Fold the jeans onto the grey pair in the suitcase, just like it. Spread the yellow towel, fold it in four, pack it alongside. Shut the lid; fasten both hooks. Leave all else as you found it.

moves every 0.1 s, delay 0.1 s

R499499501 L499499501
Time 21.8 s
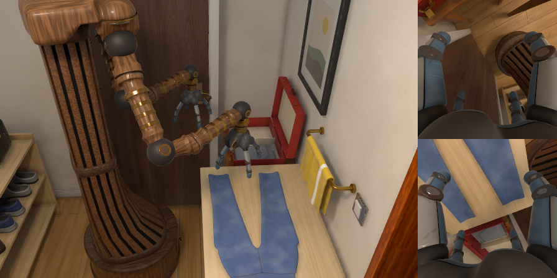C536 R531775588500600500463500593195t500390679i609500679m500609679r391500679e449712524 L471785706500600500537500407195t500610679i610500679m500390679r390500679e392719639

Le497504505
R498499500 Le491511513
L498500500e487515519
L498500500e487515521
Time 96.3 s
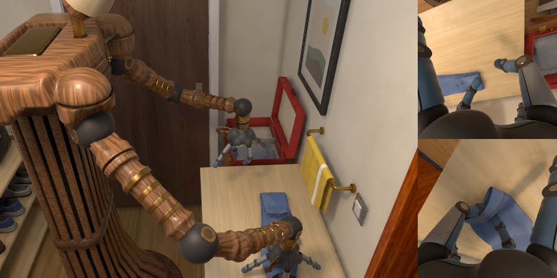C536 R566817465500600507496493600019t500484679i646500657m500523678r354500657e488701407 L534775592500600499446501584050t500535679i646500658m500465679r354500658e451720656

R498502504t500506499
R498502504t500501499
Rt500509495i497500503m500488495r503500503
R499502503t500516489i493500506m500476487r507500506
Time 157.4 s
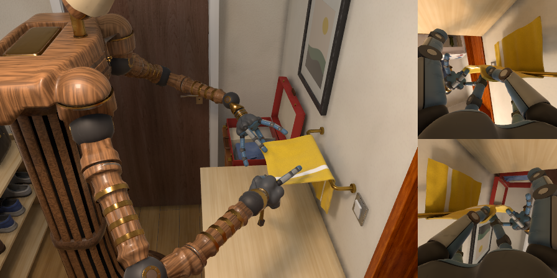C536 R560743511543545578444446562000t500495681i616500677m500512682r384500677e455705383 L557742570550545426551553567000t500509681i615500677m501492683r385500677e433706677

R478471499500499507500 L479471499499501507500
R479470499500499506500 L479471499499501507500
R479470499500499506500 L479470499499501507500
R479470499500499507500 L479470499500501507500
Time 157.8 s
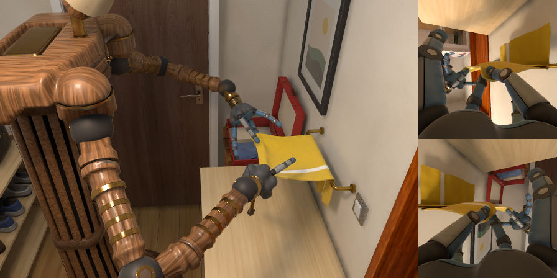C536 R550730510538550578450440563000t500495681i616500677m500512682r384500677e454698378 L547730570544550426545559567000t500509681i615500677m501492683r385500677e432696684

R480470499500499507500 L479470498500501507500
R480470499500499507500e506477491 L480470498499501506500
R480470499500499506500 L480470499499501506500
R479470500500499506500 L479470499499501506500
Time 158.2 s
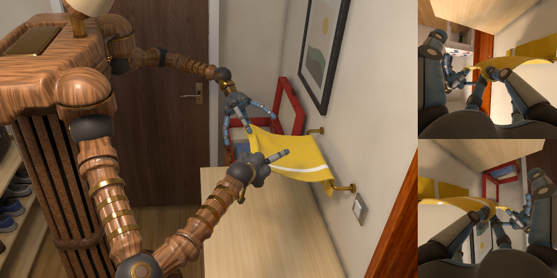C536 R541718510532554578456436563000t500495681i616500677m500512682r384500677e454689374 L538717569539554425539564566000t500509681i615500677m501492683r385500677e431685689

R479470500500500505500 L479470499500501505500
R479470499500500504500 L480470498500500504500
R479471499500499504500 L479471498499500504500
R480470499500499503500 L480471499499501503500
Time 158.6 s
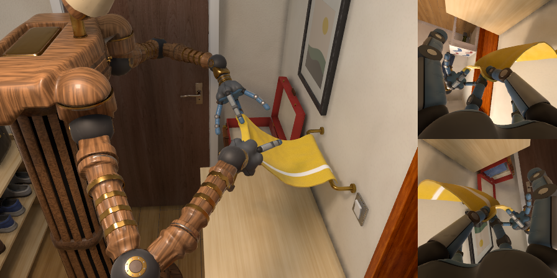C536 R532704510528556578461433563000t500495681i616500677m500512682r384500677e454680370 L529704569535557425534567567000t500509681i615500677m501492683r385500677e430674693

R480470499500499503500 L480470499499501503500
R481472500500499503500 L481472499500501503500e497486504
R482475499500500503500 L483475499500500503500
R486480499 L486480498499500502500
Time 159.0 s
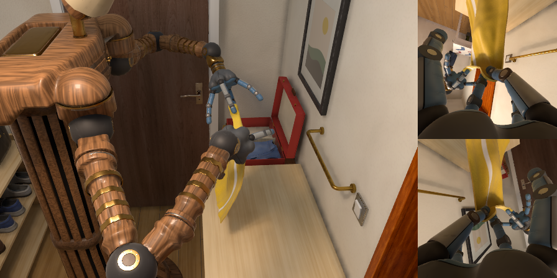C536 R524692509525558577464432563000t500495681i616500677m500512682r384500677e454671367 L521691569532558425531568566000t500509681i615500677m501492683r385500677e427666695

R490486500501499501500 L490486499499501501500
R495492500 L494492499
R498497500
hold
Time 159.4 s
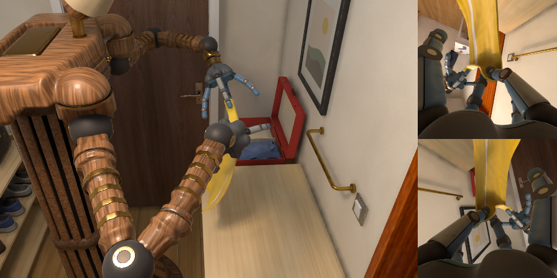C536 R520687509524558578465431563000t500495681i616500677m500512682r384500677e453667366 L517686568531558425530569566000t500509681i615500677m501492683r385500677e425662696

hold
L498499500
hold
hold
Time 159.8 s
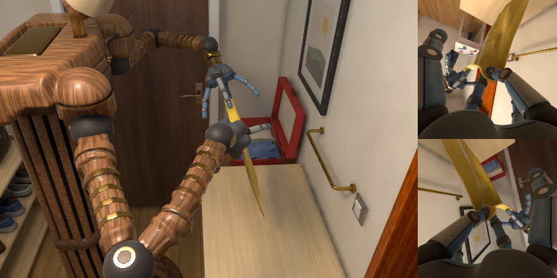C536 R521687509524558578465430563000t500495681i616500677m500512682r384500677e453667366 L518686568531558425530569566000t500509681i615500677m501492683r385500677e425663696

hold
hold
hold
hold
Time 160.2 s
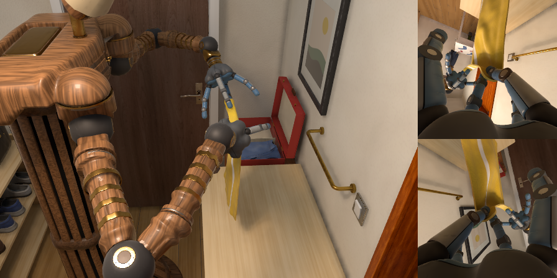C536 R521687509524558578465430563000t500495681i616500677m500512682r384500677e453668366 L518686568531558425530569566000t500509681i615500677m501492683r385500677e425663696

hold
hold
hold
hold
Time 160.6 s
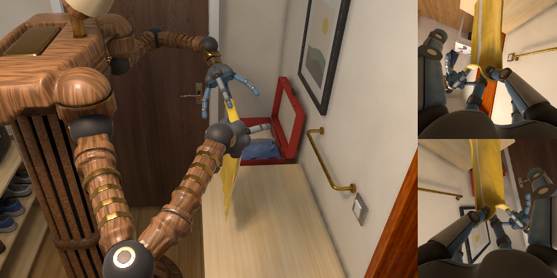C536 R521687509524558578465430563000t500495681i616500677m500512682r384500677e453668366 L518686568531558425530569566000t500509681i615500677m501492683r385500677e425663696

hold
hold
hold
hold
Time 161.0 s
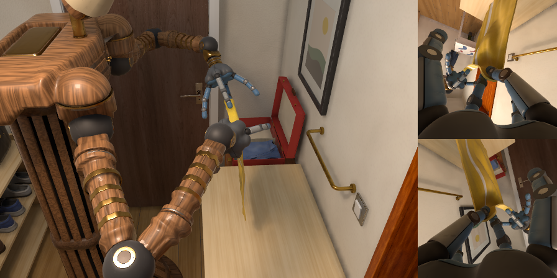C536 R521687509524558578465430563000t500495681i616500677m500512682r384500677e453668366 L518686568531558425530569566000t500509681i615500677m501492683r385500677e425663696

hold
hold
hold
hold
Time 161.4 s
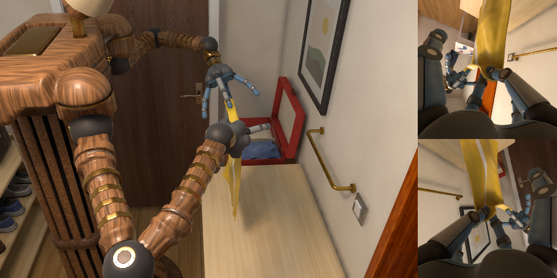C536 R521687509524558578465430563000t500495681i616500677m500512682r384500677e453668366 L518686568531558425530569566000t500509681i615500677m501492683r385500677e425663696

hold
hold
hold
hold
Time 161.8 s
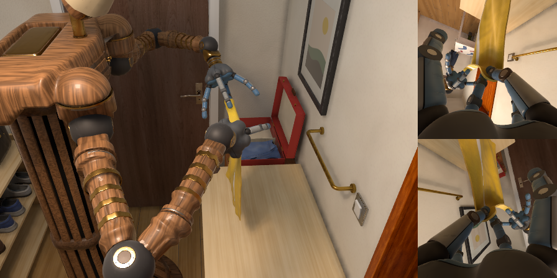C536 R521687509524558578465430563000t500495681i616500677m500512682r384500677e453668366 L518686568531558425530569566000t500509681i615500677m501492683r385500677e425663696

hold
hold
hold
hold
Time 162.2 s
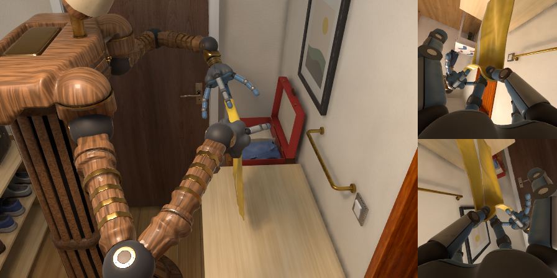C536 R521687509524558578465430563000t500495681i616500677m500512682r384500677e453668366 L518686568531558425530569566000t500509681i615500677m501492683r385500677e425663696

hold
hold
hold
hold
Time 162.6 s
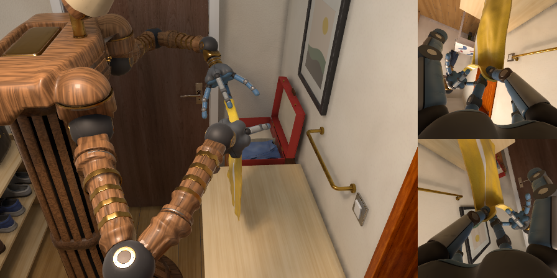C536 R521687509524558578465430563000t500495681i616500677m500512682r384500677e453668366 L518686568531558425530569566000t500509681i615500677m501492683r385500677e425663696

hold
hold
hold
hold
